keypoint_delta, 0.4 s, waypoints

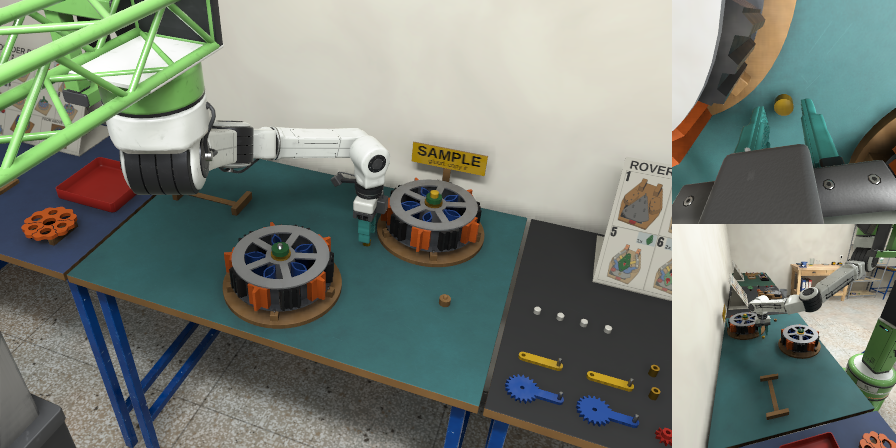R 82 947 1215, 0 100 0, -34 0 -94, 35. Base. Camera 984, 0 60 80, 100 0 0

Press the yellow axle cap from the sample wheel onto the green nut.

R500523500492499476509499525
